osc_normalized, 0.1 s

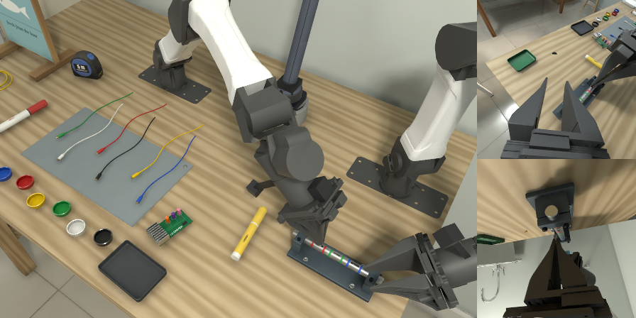R 306 237 64, 1 72 -70, -100 1 0, 2. L 354 347 126, 56 -66 -50, -76 -64 0, 30. Camera 713 356 718, -55 -38 -74, -57 82 0

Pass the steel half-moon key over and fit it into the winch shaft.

[-0.020, -0.005, -0.025, -0.005, 0.001, 0.011, 1.00, 0.000, 0.000, 0.000, 0.000, 0.000, 0.000, 0.22]
